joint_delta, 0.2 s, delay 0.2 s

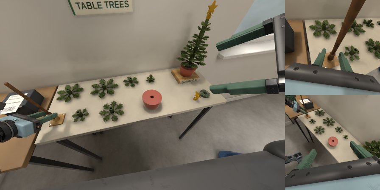R joints 102 66 -21 143 -79 86 8, 370 -209 1144, 55 51 -66, 82 -46 34, 110. L joints 22 35 22 125 -123 72 -15, 488 382 861, 74 -31 -60, -38 -92 0, 42. Torso joints 374. Base. Head -8 50. Camera 203 -11 1271, 64 -9 -77, -14 -99 0

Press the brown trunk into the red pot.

R500500500500500500500500 L511498485491490495502500
